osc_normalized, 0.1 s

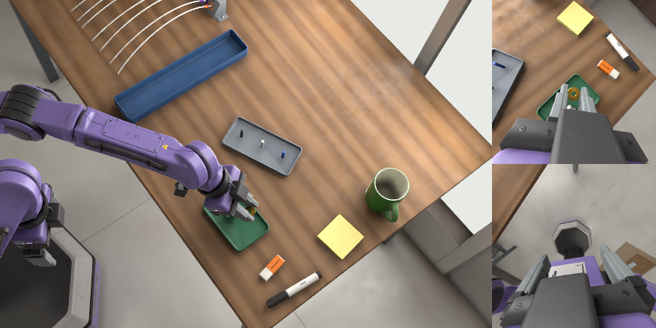R 350 -78 267, 0 0 -100, 0 -100 0, 94. L 717 18 80, 53 -16 -83, -30 -95 -1, 23. Camera 639 -387 1283, 6 39 -92, 100 -4 5

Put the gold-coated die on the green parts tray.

[0.000, 0.000, 0.000, 0.000, 0.000, 0.000, -1.00, 0.000, -0.010, -0.026, -0.001, 0.004, -0.017, 1.00]
